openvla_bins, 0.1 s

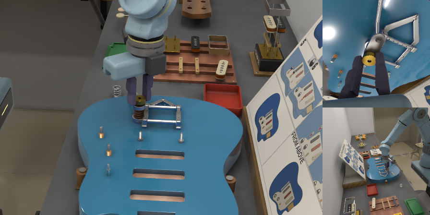R -32 -25 1011, -5 87 50, 82 -25 52, 22. Base. Camera 583, 4 -86 -50

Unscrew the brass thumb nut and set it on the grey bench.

126 127 129 130 89 106 48 128 128 128
